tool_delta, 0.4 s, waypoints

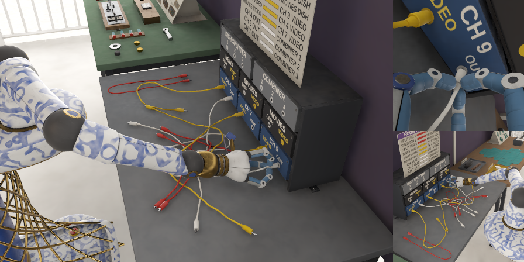R 208 759 827, 92 29 27, 39 -48 -79, 7, tips 0 -12 132, 10 6 132, -10 6 132. Base. Camera 1628, 0 60 80, 100 1 0

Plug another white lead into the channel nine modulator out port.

R503502513500500500493t500509494i487492491m513493490 B500500500
